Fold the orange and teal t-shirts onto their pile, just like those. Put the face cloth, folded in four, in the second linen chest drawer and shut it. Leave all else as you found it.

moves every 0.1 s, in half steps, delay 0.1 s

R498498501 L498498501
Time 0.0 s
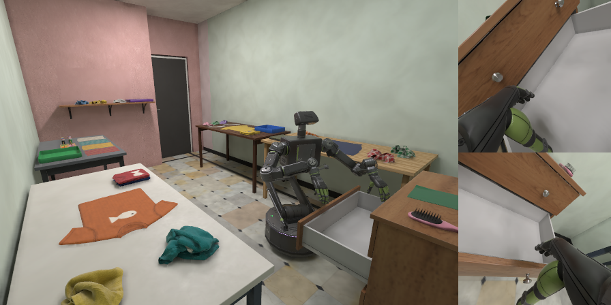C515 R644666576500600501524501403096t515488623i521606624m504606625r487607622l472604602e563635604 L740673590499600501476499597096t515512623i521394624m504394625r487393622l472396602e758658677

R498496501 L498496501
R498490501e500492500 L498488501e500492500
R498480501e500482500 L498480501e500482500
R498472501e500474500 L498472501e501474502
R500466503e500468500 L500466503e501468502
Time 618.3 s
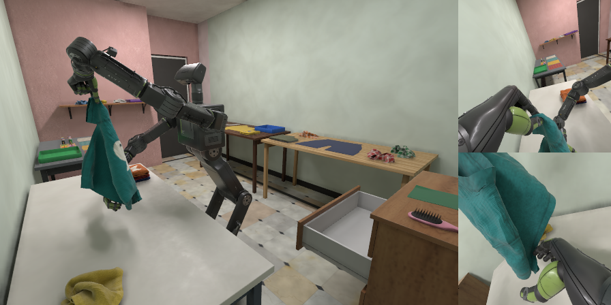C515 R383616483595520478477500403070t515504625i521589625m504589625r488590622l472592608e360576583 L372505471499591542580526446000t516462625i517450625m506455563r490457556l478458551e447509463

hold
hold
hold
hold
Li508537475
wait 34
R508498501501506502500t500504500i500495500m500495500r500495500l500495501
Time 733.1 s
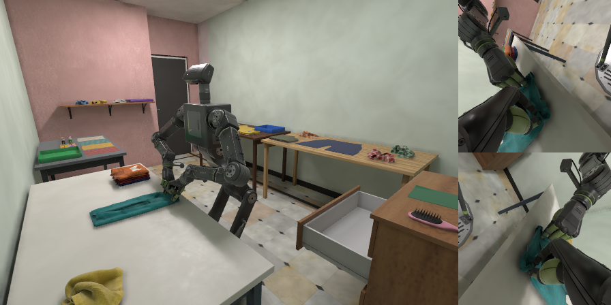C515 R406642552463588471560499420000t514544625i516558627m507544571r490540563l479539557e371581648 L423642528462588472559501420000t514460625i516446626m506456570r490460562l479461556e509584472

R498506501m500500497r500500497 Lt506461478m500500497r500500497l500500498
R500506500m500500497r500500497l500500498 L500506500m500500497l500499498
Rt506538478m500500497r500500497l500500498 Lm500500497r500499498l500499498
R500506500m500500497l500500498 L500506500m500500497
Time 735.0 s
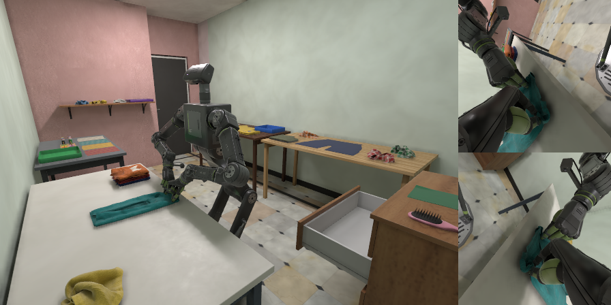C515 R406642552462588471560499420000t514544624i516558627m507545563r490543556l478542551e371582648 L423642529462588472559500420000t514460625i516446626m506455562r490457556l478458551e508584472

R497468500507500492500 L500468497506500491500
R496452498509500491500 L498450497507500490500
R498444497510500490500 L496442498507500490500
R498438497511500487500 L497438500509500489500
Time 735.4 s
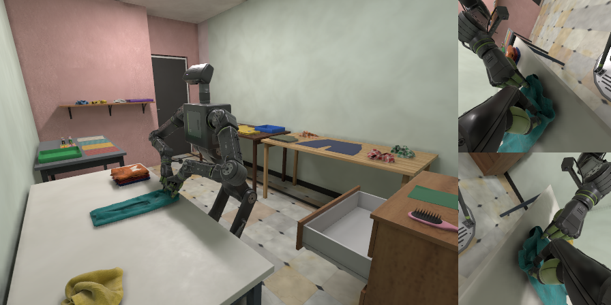C515 R406635551467591476560500420000t514544624i516558627m507545563r490543556l478542551e368579646 L423635528467591476560500420000t514460625i516446626m506455562r490457556l478458551e506581469

R495436496511500487500 L496436498509500486500
R492434493511500485500 L495434496511500485500
R491436491513500483500 L494434495514500482500
R486436491516502481500 L489436491515500479500
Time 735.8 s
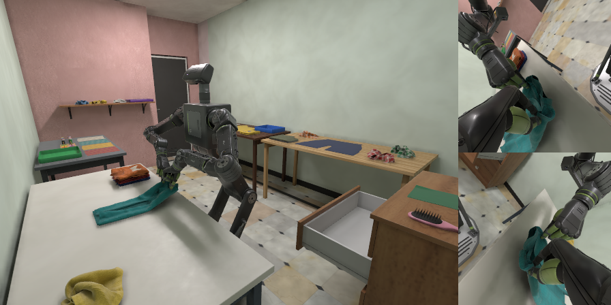C515 R405621550477596484560501420000t514544624i516558627m507545563r490543556l478542551e361570642 L421621528477596483560500420000t514460625i516446626m506455562r490457556l478458551e500574464

R485436489516500478500 L485436489515500479500
R482440486515500479500 L481440487515500479500
R481444484513500481500 L479444485515500479500
R481448484513500481500 L479450485513500481500
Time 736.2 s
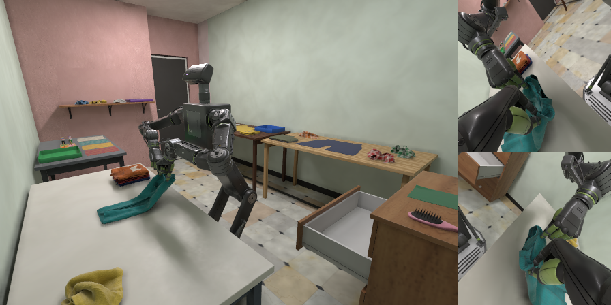C515 R401609548491599495560501420000t514544624i516558627m507545563r490543556l478542551e356560637 L418609525492599494560500420000t514460625i516446626m506455562r490457556l478458551e493566460

R481454484511500482500e488468477 L481456484513500483500
R482460486511500485500 L482460486512500486500
R485466489511500487500 L483466487509500489500
R492480493 L491480494504500492500i509541475
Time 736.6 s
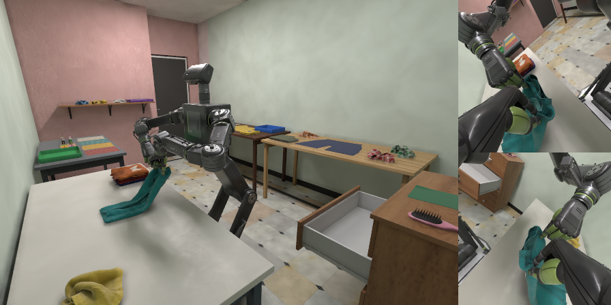C515 R397599545503600503560501420000t514544624i516558627m507545563r490543556l478542551e353554632 L414599522504600503560500420000t514460625i516446626m506455562r490457556l478458551e487561458

hold
R501498502
R502498503
hold
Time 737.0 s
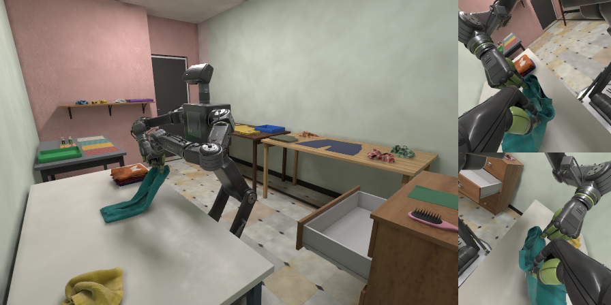C515 R396598544505600505560501420000t514544624i516558627m507545563r490543556l478542551e353553631 L413598521506600504560499420000t514460625i516446626m506455562r490457556l478458551e484560458

hold
hold
R501500502
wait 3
R499508498502500496500 L497506500503500498500
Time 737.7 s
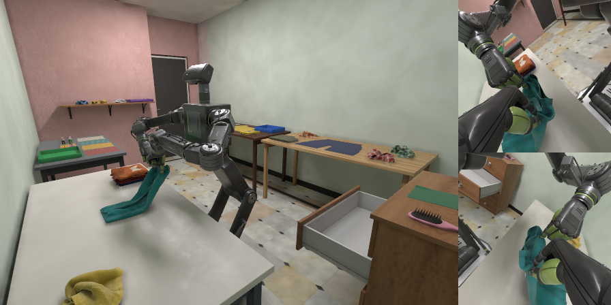C515 R396598544505600505560501420000t514544624i516558627m507545563r490543556l478542551e353553631 L413598521506600504560499420000t514460625i516446626m506455562r490457556l478458551e485560458

R495516496502502493500 L493516498505500496500
R492522496504502492500 L492524496505500494500
R490524497506500491500 L490524497507500492500
R492524496506500491500 L490524497507500492500
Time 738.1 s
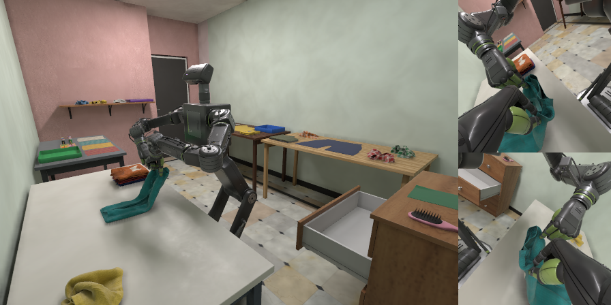C515 R395602543510599508559500420000t514544624i516558627m507545563r490543556l478542551e353555630 L411602521510599507560500420000t514460625i516446626m506455562r490457556l478458551e484562459

R494520495502500493500 L492520496505500494500
R499510498
R500502500 L500500500
R501498502 L501498502
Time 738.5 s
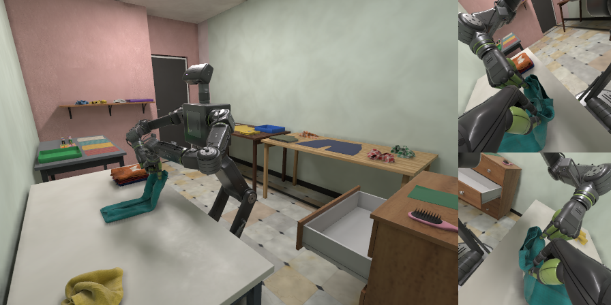C515 R393606543515598510560499420000t514544624i516558627m507545563r490543556l478542551e354557629 L410606520514598511560500420000t514460625i516446626m506455562r490457556l478458551e482564460

hold
hold
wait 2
B507500500
B519500501
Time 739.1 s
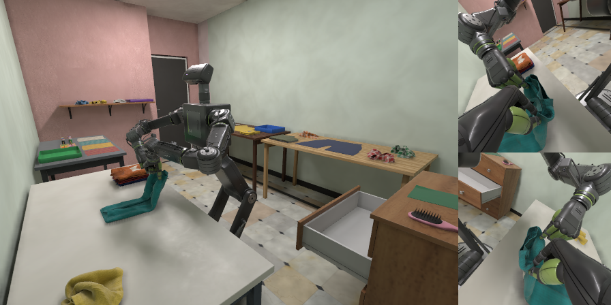C515 R393606543514598510560499420000t514544624i516558627m507545563r490543556l478542551e354557629 L410606520514599511560500420000t514460625i516446626m506455562r490457556l478458551e482564460

R499500498502500499500 B531500501
R492502493 B537500501
L494502495 B536500501
B526500501
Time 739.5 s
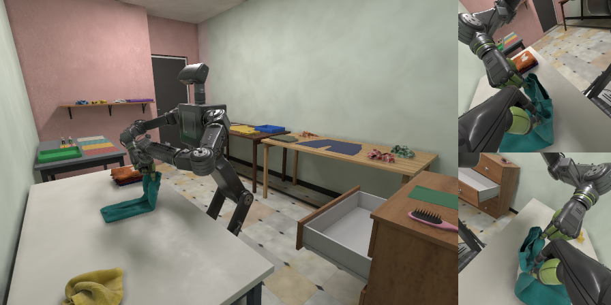C515 R385606536514598510560499420000t514544624i516558627m507545563r490543556l478542551e345558622 L401605513513599511560500420000t514460625i516446626m506455562r490457556l478458551e473564453

B511500500
hold
R514492512
hold
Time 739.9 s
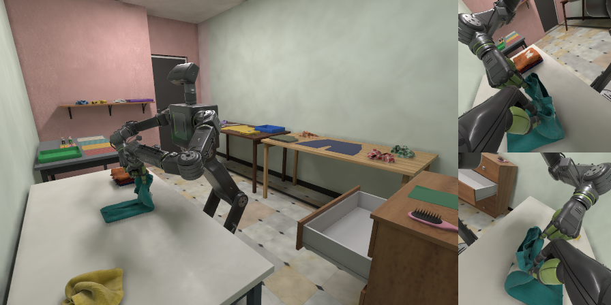C515 R379606531515598510560499420000t514544624i516558627m507545563r490543556l478542551e339557618 L395606509514598511560500420000t514460625i516446626m506455562r490457556l478458551e469564449

hold
hold
hold
hold
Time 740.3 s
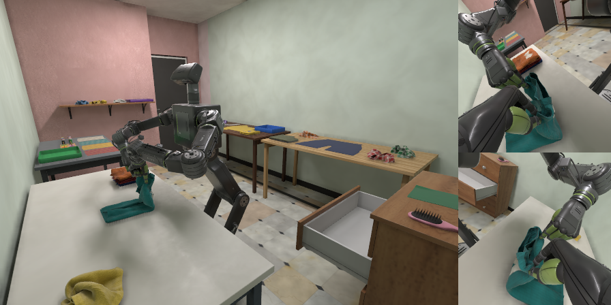C515 R379606532515598510560499420000t514544624i516558627m507545563r490543556l478542551e340558618 L396606509514598511560500420000t514460625i516446626m506455562r490457556l478458551e468564450

hold
hold
hold
hold
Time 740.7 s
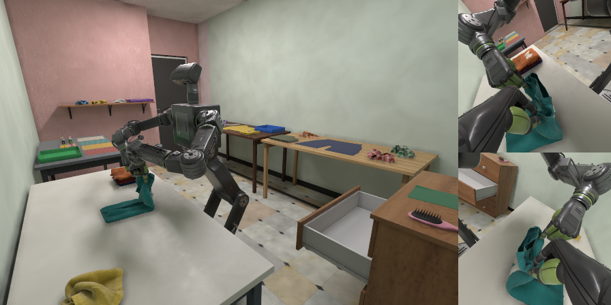C515 R379606532515598510560499420000t514544624i516558627m507545563r490543556l478542551e339557618 L396605509513599511560500420000t514460625i516446626m506455562r490457556l478458551e468564449

hold
hold
B501500500
B508500499
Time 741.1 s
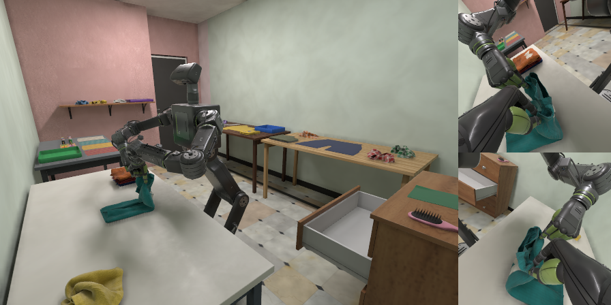C515 R379606532515598510560499420000t514544624i516558627m507545563r490543556l478542551e339557618 L396606509514598511560500420000t514460625i516446626m506455562r490457556l478458551e468564449

B518500499
B523501499
B518501499
hold
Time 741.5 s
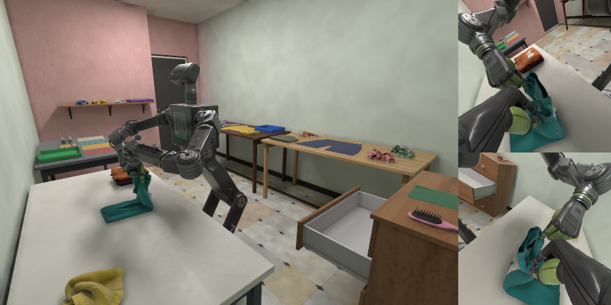C515 R375605529514598510560499420000t514544624i516558627m507545563r490543556l478542551e335557614 L391605506513599510560500420000t514460625i516446626m506455562r490457556l478458551e463564446

hold
hold
hold
hold
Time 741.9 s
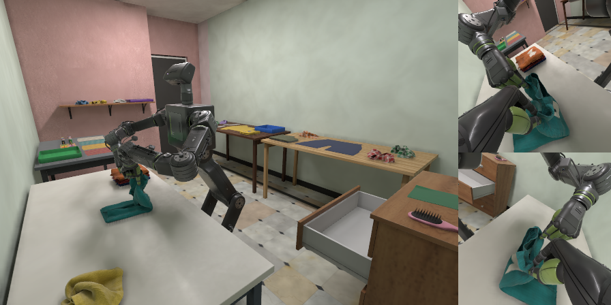C515 R373605527515598510560499420000t514544624i516558627m507545563r490543556l478542551e333557614 L390605505513599510560500420000t514460625i516446626m506455562r490457556l478458551e462564444

hold
hold
hold
hold
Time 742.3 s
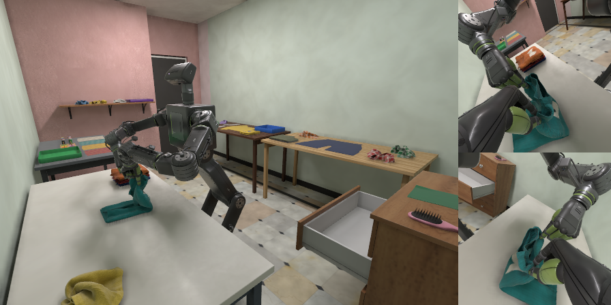C515 R372606527515598510559499420000t514544624i516558627m507545563r490543556l478542551e333558613 L389606504514598511560500420000t514460625i516446626m506455562r490457556l478458551e462564444

hold
hold
hold
R490504493504500495500 L490504493504500495500
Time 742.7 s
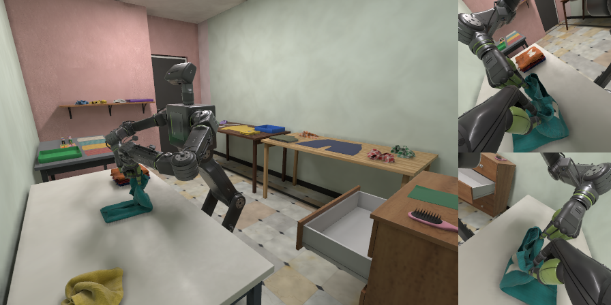C515 R373606527515598510559499420000t514544624i516558627m507545563r490543556l478542551e333557614 L390605505513599511560500420000t514460625i516446626m506455562r490457556l478458551e462564444

R478512487507500490500 L479512485507500490500
R471516481511500487500 L471516481511500485500
R467520479511500485500 L469518478513500483500
R463522477513500483500 L465522476513500483500
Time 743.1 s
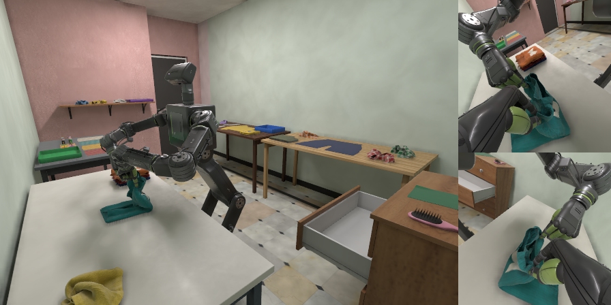C515 R369608525521597515559500420000t514544624i516558627m507545563r490543556l478542551e334559610 L386608502520597515560500420000t514460625i516446626m506455562r490457556l478458551e458565446

R463526477514500482500 L465526476511500482500
R464528474513500483500 L464528474510500483500
R464530474511500487500 L464530474509500486500
R465532476509500489500 L467532475509500489500
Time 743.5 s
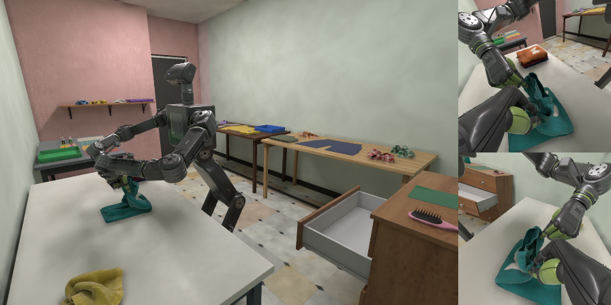C515 R361614519533591524559500420000t514544624i516558627m507545563r490543556l478542551e335563600 L378614497533591524560500420000t514460625i516446626m506455562r490457556l478458551e448568450

R466534478509500489500 L468534476509500489500
R471536481507500490500 L470536480507500490500
R477538485507500492500 L475538483507500490500
R481540487507500492500 L479540485506500491500
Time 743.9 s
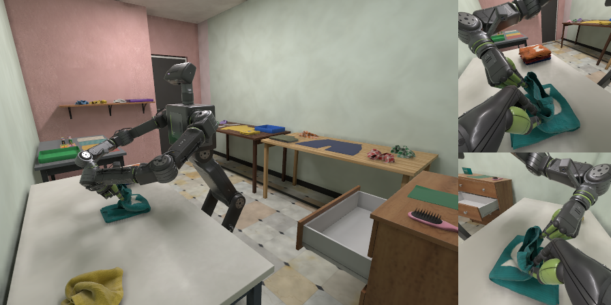C515 R354621514541586530560500420000t514544624i516558627m507545563r490543556l478542551e338567588 L371621492541586530560500420000t514460625i516446626m506455562r490457556l478458551e437571457

R483540490505500494500 L485538489505500494500
R487538492505500494500 L489536491504500495500
R491532494504500495500 L492532493504500495500
R498516497 L496518498t507461478
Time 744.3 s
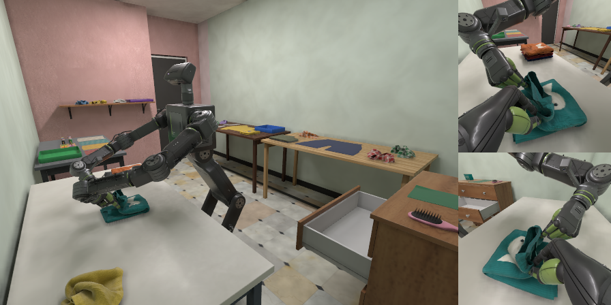C515 R350630512546582534560500420000t514544624i516558627m507545563r490543556l478542551e344570577 L367630489546582534560500420000t514460625i516446626m506455562r490457556l478458551e428572465

R501504502
hold
hold
hold
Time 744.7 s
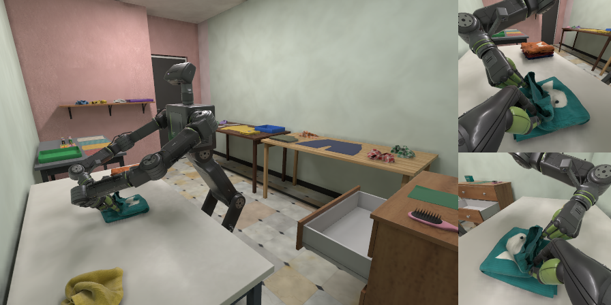C515 R349633511547581535560499420000t514544624i516558627m507545563r490543556l478542551e346571573 L367633488547581535560500420000t514460625i516446626m506455562r490457556l478458551e425572468

hold
R501496502
hold
R504494502
R504496502
hold
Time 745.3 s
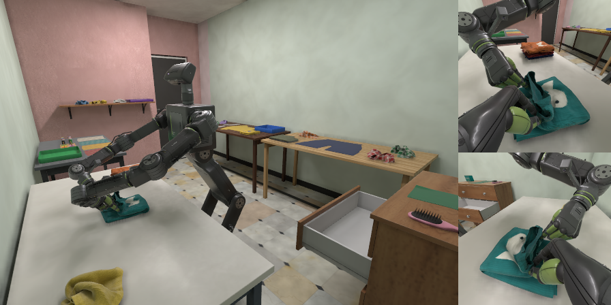C515 R349632511547581535560500420000t514544624i516558627m507545563r490543556l478542551e345570573 L367633488547581535560500420000t514460625i516446626m506455562r490457556l478458551e425572468

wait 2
R500500503t505533481i508462479r500500501l500500501 L503500498498500501500t506465481i508537478m500500501r500500501l500500501
R495502504500500503500t503513493i504480491m500499505r500499502l501499503 L502502493497500502500t503484492i503518491m500501505r500501504l501501503
R494502505498500504500t501489499i500504498m500497507r500498505l501498507 L501504492498500504500t501507499i499491500m500502510r500502508l501502507
R494504505496500505500t500481500i498512499m500500506r500498508l500499505 L501504492498500504500t499516500i497483500m500500508r500501506l500501505
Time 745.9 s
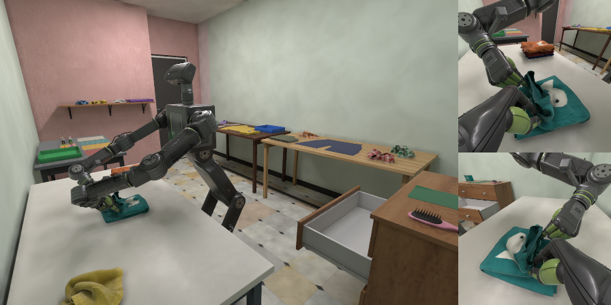C515 R349633512547581535560500420000t515543624i517557627m507545564r490543557l478541552e346570573 L367633487546582534560500420000t516460624i520446626m506455564r490458557l478459552e425572468

R494504505498500504500t499480500i496515499m500500506l500499503 L502504493498500504500t500519501i492481499m500500506r500500502l500501502
R494504505498500504500t500487500i498510500m500501505r500499505l500500502 L502504493496500505500t500512501i496490499m500500503r500500502l500500502
R497500502t500496500i500503500m500500503r500500502 Lt501504500i498498499
Rt500501500r500500501l500500502 Lt500499500i499501500
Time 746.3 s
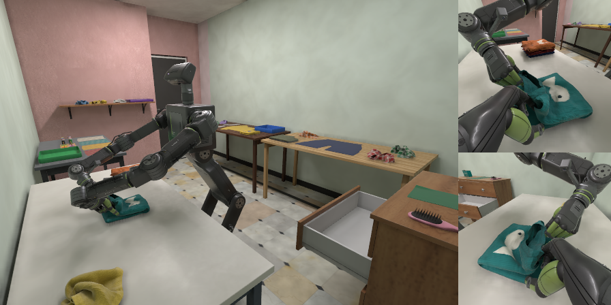C515 R346635512544583533560500420018t515523624i515570625m507544573r490540565l478539558e345570574 L366635485544584533560500420018t515476624i516430625m506456573r490459563l478461557e425572467

Lt500499500r500500502l500500501
Ri500499500 Lr500501501
Lr500501501
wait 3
L504496502
hold
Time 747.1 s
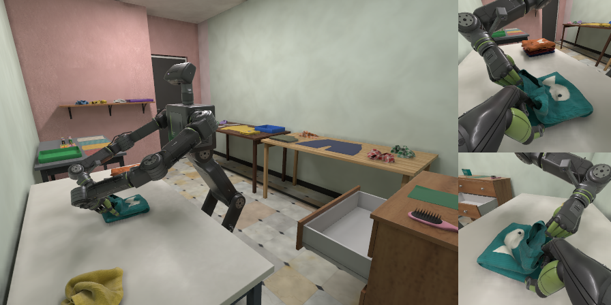C515 R346635512544584533560500420017t515524624i515570625m507544574r490540566l478539559e345570574 L366635485543584532560500420017t515476624i515430625m506457574r490460566l478460559e425572467

hold
R493488498495500506500 L498488494496500505500
R484480495489500513500 L492480486491500511500
R480470497486500518500e474478532 L489470481486500518500
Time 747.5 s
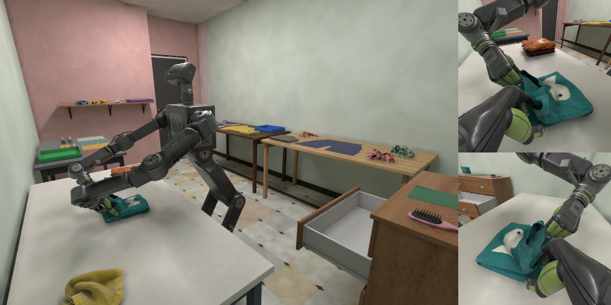C515 R345633511541586531560500420017t515524624i515570625m507544574r490540566l478539559e345570574 L365634484541586531560500420017t515476624i515430625m506457574r490460566l478460559e426572466

R483466500485500521500 L493466483484500519500e530480463
R488460504485500521500 L502460489484500519500
R496454508484500522500 L510454493485500521500
R499448513484500522500 L514448495485500523500
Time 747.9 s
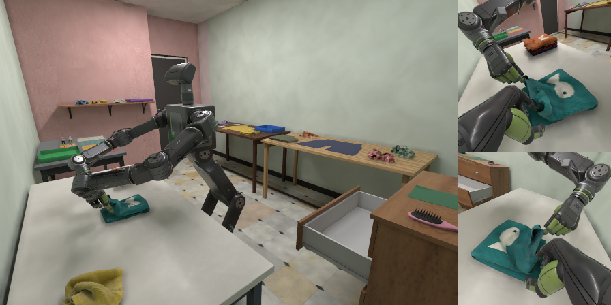C515 R341627511528594521560500420017t515524624i515570625m507544574r490540566l478539559e339566584 L364627480529594520559499420017t515476624i515430625m506457574r490460566l478460559e433569458

R505446516485500521500 L516446498485500521500
R509446519484500519500 L520446503487500519500
R511446519486500518500 L521448505486500518500
R513450521489500515500e489472545 L524450505487500517500
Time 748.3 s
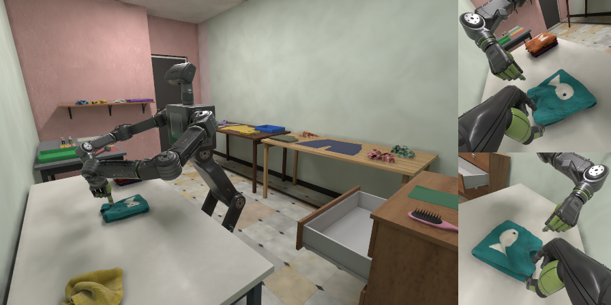C515 R341616514513599510560500420017t515524624i515570625m507544574r490540566l478539559e334561598 L366616479514599510560500420017t515476624i515430625m506457574r490460566l478460559e445565450

R514458519491500511500e492474536 L523456508492500513500
R509474513495500506500 L515474507496500508500
R505490504
hold
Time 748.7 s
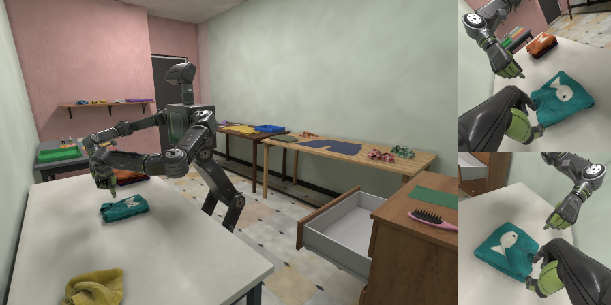C515 R343609517505600504560500420017t515524624i515570625m507544574r490540566l478539559e332556606 L370609480505600504560500420017t515476624i515430625m506457574r490460566l478460559e453562446

hold
hold
hold
hold
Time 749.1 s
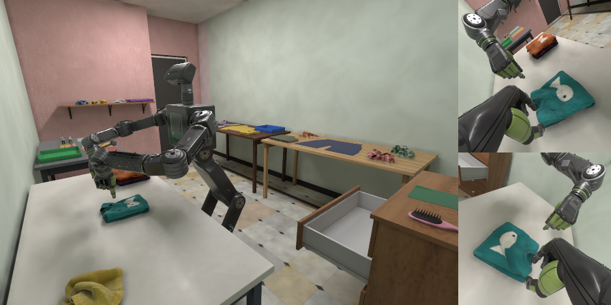C515 R342609516506600504560500420017t515524624i515570625m507544574r490540566l478539559e332556606 L369609480506600504560500420017t515476624i515430625m506457574r490460566l478460559e453562446

hold
R503500500 L501500502t500499500
R504514495t500503500i500497500 L495514504t500497500i500502500
R505530486498500501500t501513497i501487497m500500498r500500498l501500498 L489528508t501491498i501508498m500500498r500500498l501500499
R506542481t500505499i500495499m499500500r499500500l501500500 L482540513502500499500t500497499i500503499m499500500r499500500l501500500
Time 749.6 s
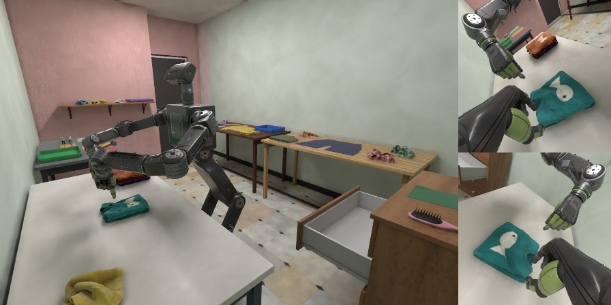C515 R343610516506600504560500420016t515525624i515569625m507544574r490540566l478539559e333556606 L369610480506600504560500420016t515475624i515431625m506457574r490460566l478460559e452563446

R506546478t501514497i502487496m500500498r500500498l501500498 L481546514t500503501i500499501m500500501r500500501
R509550479500500503500t499494502i499506502m500500502r500500501l500500501 L482552516t499505501r500500501
R509548479 L481548514500500500500e474516519
R509544481498500501500 L483542515t500501500
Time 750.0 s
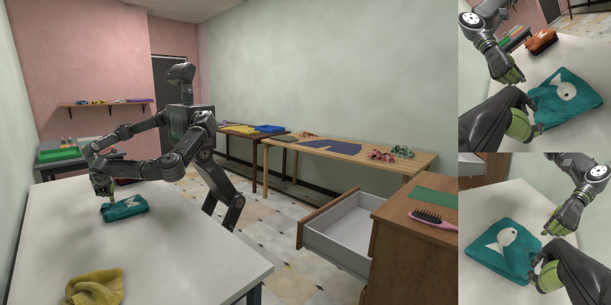C515 R344619512505600504560500420000t516536622i517558623m506544572r490540565l479539558e334562601 L365619483507600505560500420013t515473624i515432625m506457574r490460566l479460559e448567450

R507534482t500496501 L485532511
R506520491498500501500 L493520508
Ri500501500 L498506504500500500500
hold
